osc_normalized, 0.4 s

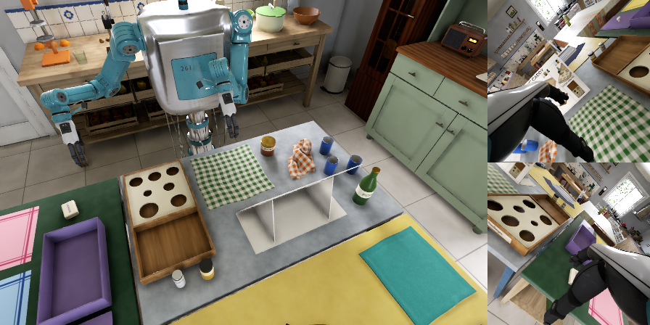R 226 -541 164, 0 0 -100, 100 0 0, 96, tips 15 -12 123, 21 106 124, 4 106 125. L 409 33 259, 0 0 -100, -100 0 0, 96, tips 15 12 123, 21 -106 124, 4 -106 125. Base. Camera 1191 -248 928, -62 28 -73, 40 92 2

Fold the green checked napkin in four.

[-0.001, 0.000, -0.252, 0.000, 0.006, 0.001, -1.00, 0.000, 0.000, 0.000, 0.000, 0.000, 0.000, 0.000, 0.000, 0.000, 0.016, -0.003, -0.300, -0.007, 0.039, 0.000, -1.00, 0.000, 0.000, 0.000, 0.000, 0.000, 0.000, 0.000, 0.000, 0.000, 0.000, 0.000, 0.000]
